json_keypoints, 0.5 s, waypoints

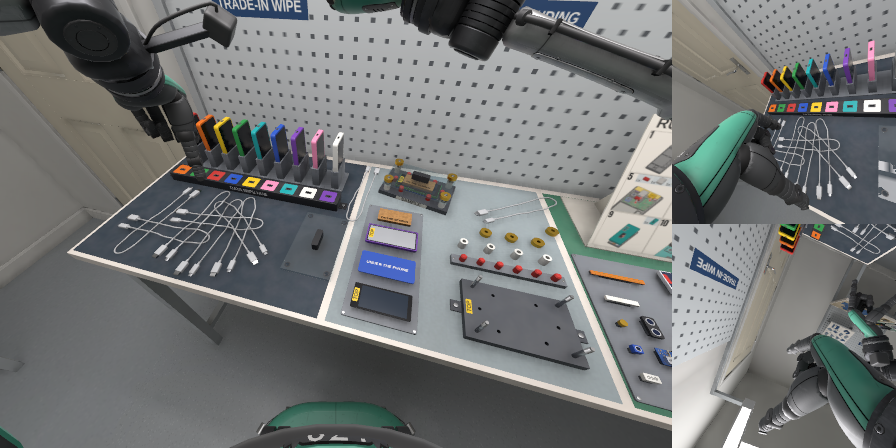R 574 8 520, 45 49 75, 18 77 -61, 72, tips 15 -12 123, 15 106 124, 6 43 74, -10 40 66, -21 39 60. L 469 226 270, 0 -1 -100, -91 -42 0, 72, tips 15 12 123, 15 -106 124, 6 -43 74, -10 -40 66, -21 -39 60. Base. Head 0 43. Camera 118 0 488, 67 0 -74, 0 -100 0
{"right": {"points": [520.2, -50.1, 430.5, 565.8, -27.2, 548.4, 582.2, 43.7, 492.6], "thumb": [15.1, -12.3, 123.0], "index": [15.4, 105.5, 123.8], "middle": [6.0, 43.3, 74.2], "ring": [-9.8, 40.0, 66.0], "little": [-21.5, 39.2, 59.7]}, "left": {"points": [469.2, 227.3, 390.0, 427.6, 206.9, 270.2, 510.8, 245.7, 269.8], "thumb": [15.1, 12.3, 123.0], "index": [15.4, -105.6, 123.8], "middle": [6.2, -43.4, 74.4], "ring": [-9.8, -40.0, 66.2], "little": [-21.5, -39.2, 59.7]}, "base": [0.0, 0.0, 0.000], "head": [-0.001, 0.756]}

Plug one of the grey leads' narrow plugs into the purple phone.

{"right": {"points": [516.1, -54.1, 412.3, 627.3, -56.2, 476.5, 628.0, 9.0, 412.4], "thumb": [14.9, -12.0, 123.1], "index": [15.6, 105.6, 124.2], "middle": [6.0, 43.3, 74.1], "ring": [-9.8, 40.0, 65.9], "little": [-21.3, 39.2, 59.7]}, "left": {"points": [468.8, 227.4, 389.7, 427.2, 207.1, 269.9, 510.3, 245.9, 269.6], "thumb": [15.0, 12.0, 123.1], "index": [15.6, -105.7, 124.2], "middle": [6.2, -43.4, 74.3], "ring": [-9.8, -40.0, 66.0], "little": [-21.3, -39.2, 59.7]}}
